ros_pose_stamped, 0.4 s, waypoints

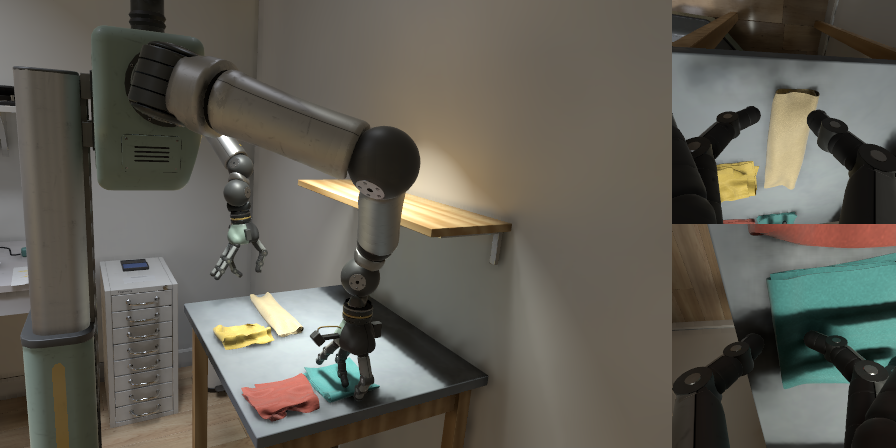R 415 -262 24, -1 -2 -100, -7 100 -2, 34, tips 0 -27 145, 23 103 129, 0 25 147, -23 98 133. L 344 302 93, 15 -8 -99, 99 8 15, 40, tips 0 30 145, 23 -100 132, 0 -28 147, -23 -100 131. Base. Camera -15 -1034 560, 42 88 -22, 91 -42 7
right_pose: {position: {x: 0.4146, y: -0.2620, z: 0.0235}, orientation: {x: 0.035, y: -0.999, z: 0.012, w: 0.004}}
right_gripper: {position: 0.0343}
right_thumb: {thumb_x: 0.0000, thumb_y: -0.0269, thumb_z: 0.1449}
right_index: {index_x: 0.0230, index_y: 0.1026, index_z: 0.1289}
right_middle: {middle_x: 0.0000, middle_y: 0.0252, middle_z: 0.1465}
right_ring: {ring_x: -0.0230, ring_y: 0.0984, ring_z: 0.1328}
left_pose: {position: {x: 0.3441, y: 0.3017, z: 0.0926}, orientation: {x: 0.677, y: 0.731, z: 0.023, w: 0.083}}
left_gripper: {position: 0.0403}
left_thumb: {thumb_x: 0.0000, thumb_y: 0.0297, thumb_z: 0.1448}
left_index: {index_x: 0.0230, index_y: -0.0999, index_z: 0.1316}
left_middle: {middle_x: 0.0000, middle_y: -0.0283, middle_z: 0.1465}
left_ring: {ring_x: -0.0230, ring_y: -0.1005, ring_z: 0.1311}
base: {forward: 0.0000, left: 0.0000, turn_left: 0.000}

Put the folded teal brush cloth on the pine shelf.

right_pose: {position: {x: 0.4189, y: -0.3299, z: 0.0196}, orientation: {x: 0.035, y: -0.999, z: 0.012, w: 0.004}}
right_gripper: {position: 0.0341}
right_thumb: {thumb_x: 0.0000, thumb_y: -0.0270, thumb_z: 0.1449}
right_index: {index_x: 0.0230, index_y: 0.1027, index_z: 0.1286}
right_middle: {middle_x: 0.0000, middle_y: 0.0253, middle_z: 0.1465}
right_ring: {ring_x: -0.0230, ring_y: 0.1024, ring_z: 0.1290}
left_pose: {position: {x: 0.3442, y: 0.3016, z: 0.0926}, orientation: {x: 0.677, y: 0.731, z: 0.023, w: 0.083}}
left_thumb: {thumb_x: 0.0000, thumb_y: 0.0298, thumb_z: 0.1447}
left_index: {index_x: 0.0230, index_y: -0.1032, index_z: 0.1284}
left_middle: {middle_x: 0.0000, middle_y: -0.0281, middle_z: 0.1465}
left_ring: {ring_x: -0.0230, ring_y: -0.1032, ring_z: 0.1285}
base: {forward: 0.0001, left: 0.0000, turn_left: 0.000}
